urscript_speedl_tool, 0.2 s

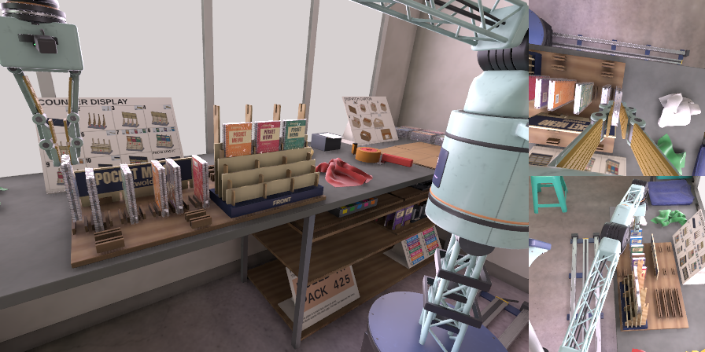R -408 166 551, 0 100 0, -84 0 -54, 15. Base. Camera 354, 1 34 94, 100 -4 0

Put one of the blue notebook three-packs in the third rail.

speedl(in_tool([0.002, -0.003, -0.233, -0.01, 0.00, 0.00]), a=5)
rq_move(237)
set_base([0.000, 0.000, 0.00])
